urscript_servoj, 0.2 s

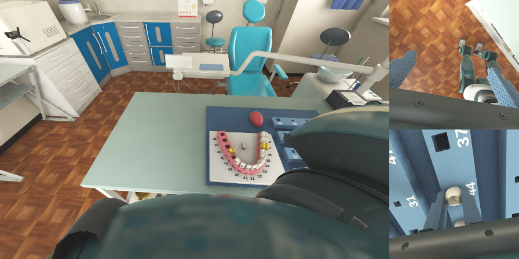R joints 73 120 -110 88 -79 56 -93, 101 -674 50, 0 0 -100, -83 55 0, 22. L joints 157 56 -122 97 -53 112 -142, 361 321 471, 0 0 -100, 0 -100 0, 110. Torso joints 472. Base. Head -30 48. Camera 97 -39 538, 58 -33 -74, -50 -87 0
servoj([1.2665, 2.0996, -1.9134, 1.5397, -1.3725, 0.9790, -1.6302]) # right
rq_move(203) # right
servoj([2.7350, 0.9735, -2.1307, 1.6844, -0.9193, 1.9516, -2.4828]) # left
rq_move(0) # left
set_torso([0.472])
set_base([0.000, 0.000, 0.0000])
set_head([-0.5249, 0.8389])

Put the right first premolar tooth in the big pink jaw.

rq_move(228) # right
set_base([0.000, 0.000, 0.0001])
set_head([-0.5221, 0.8378])
